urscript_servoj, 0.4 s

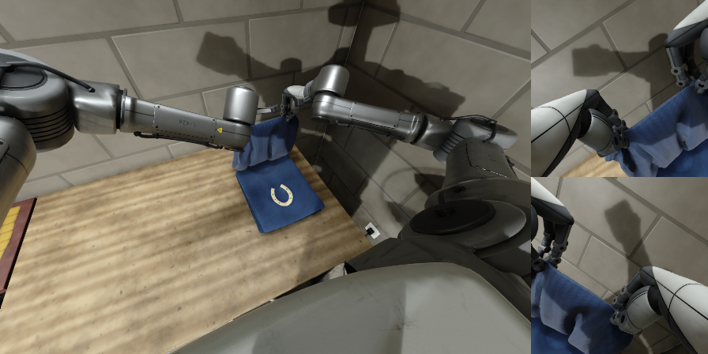R joints 32 71 -36 118 41 -55 54, 668 -359 298, 20 10 -97, 98 6 21, 1, tips 16 36 134, 26 53 135, 7 54 137, -11 52 131. L joints 99 15 -101 93 42 -67 116, 669 -196 298, 20 -10 -97, -97 8 -21, 1, tips 16 -36 135, 25 -52 135, 7 -55 137, -11 -52 131. Torso joints 857. Base. Head -24 52. Camera 126 -34 729, 56 -25 -79, -41 -91 0
servoj([0.5534, 1.2387, -0.6236, 2.0528, 0.7153, -0.9642, 0.9504]) # right
rq_move(252) # right
set_thumb([0.016, 0.036, 0.134]) # right
set_index([0.026, 0.053, 0.135]) # right
set_middle([0.007, 0.054, 0.137]) # right
set_ring([-0.011, 0.052, 0.131]) # right
servoj([1.7269, 0.2619, -1.7702, 1.6193, 0.7379, -1.1700, 2.0257]) # left
rq_move(252) # left
set_thumb([0.016, -0.036, 0.135]) # left
set_index([0.025, -0.052, 0.135]) # left
set_middle([0.007, -0.055, 0.137]) # left
set_ring([-0.011, -0.052, 0.131]) # left
set_torso([0.857])
set_base([0.000, 0.000, 0.0000])
set_head([-0.4197, 0.8998])

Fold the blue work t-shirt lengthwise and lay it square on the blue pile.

servoj([0.5103, 1.2466, -0.6141, 2.0821, 0.6833, -0.9561, 0.9727]) # right
rq_move(254) # right
set_thumb([0.022, 0.081, 0.110]) # right
set_index([0.017, 0.028, 0.121]) # right
set_middle([0.005, 0.038, 0.128]) # right
set_ring([-0.011, 0.051, 0.131]) # right
servoj([1.7245, 0.2580, -1.7884, 1.6487, 0.7196, -1.1824, 2.0637]) # left
rq_move(255) # left
set_thumb([0.023, -0.083, 0.109]) # left
set_index([0.017, -0.027, 0.121]) # left
set_middle([0.005, -0.038, 0.128]) # left
set_base([0.000, 0.000, -0.0003])
set_head([-0.4180, 0.8993])
